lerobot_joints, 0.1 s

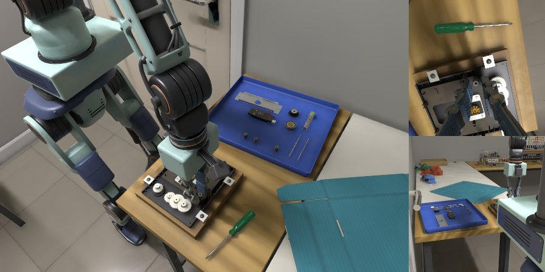R joints 10 40 -4 106 5 33 -14, 500 -111 63, 1 0 -100, -6 -100 0, 19. Torso joints 388. Base. Camera 701 -335 585, -39 52 -75, 84 54 -6
{"j1.pos": 9.8, "j2.pos": 40.4, "j3.pos": -4.3, "j4.pos": 106.1, "j5.pos": 4.9, "j6.pos": 33.2, "j7.pos": -13.6, "grip.pos": 14, "t1.pos": 388.3, "forward.pos": 0.0, "left.pos": 0.0, "turn_left.pos": 0.0}

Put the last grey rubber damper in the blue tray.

{"j1.pos": 9.9, "j2.pos": 40.4, "j3.pos": -4.3, "j4.pos": 106.1, "j5.pos": 4.9, "j6.pos": 33.2, "j7.pos": -13.6, "grip.pos": 0, "t1.pos": 388.3, "forward.pos": 0.0, "left.pos": -0.1, "turn_left.pos": 0.0}
